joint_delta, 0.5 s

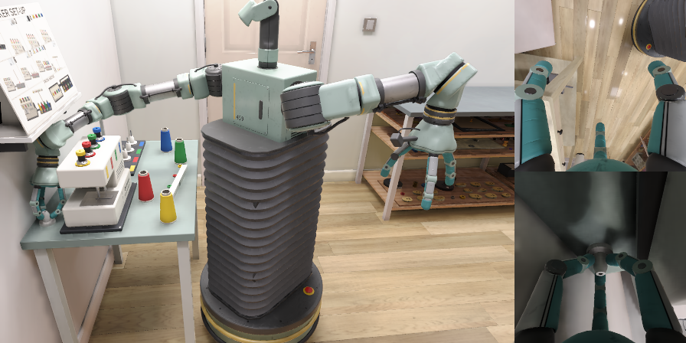R joints 77 41 -89 57 113 -65 -61, 679 -325 32, 33 24 -91, -7 97 24, 20, tips 0 -18 147, 16 9 146, -16 9 147. L joints 107 24 64 110 24 127 86, 162 587 310, 0 0 -100, 0 -100 0, 142, tips 0 82 147, 71 -41 147, -71 -41 147. Torso joints 270. Base. Camera 939 796 698, -66 -59 -46, -68 73 3

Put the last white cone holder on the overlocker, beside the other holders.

R500500500500500500500483t500509495i487493493m512493493 B500500500
